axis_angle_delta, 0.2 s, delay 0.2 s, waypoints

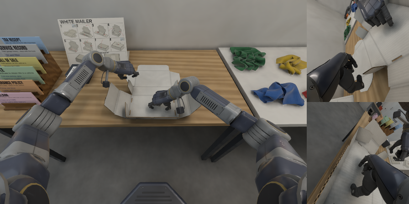R 524 -34 791, 15 -1 -99, 11 99 1, 41, tips 15 8 117, 15 85 119, 6 43 74, -10 40 66, -22 39 59. L 688 135 869, 45 -2 -89, -16 98 -10, 14, tips 17 -26 107, 18 -68 107, 6 -43 74, -10 -40 66, -22 -39 59. Base. Head 0 52. Camera 106 0 1376, 62 0 -78, 0 -100 0

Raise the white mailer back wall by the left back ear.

right position: 0.1 -0.1 -1.3; rotation: -0.53 0.81 0.23 0.7; gripper: 4.5; thumb: 0.0 -0.2 0.1; index: 0.0 0.5 0.1; middle: 0.0 0.0 -0.1; ring: 0.0 0.0 -0.1; little: 0.0 0.0 0.0
left position: 0.2 0.1 -0.3; rotation: -0.19 0.97 0.15 0.1; gripper: 1.3; thumb: 0.0 0.0 0.0; index: 0.0 0.0 0.0; middle: 0.0 0.0 -0.1; ring: 0.0 0.0 0.0; little: 0.0 0.0 0.0
base: 0.0 0.0 0.0
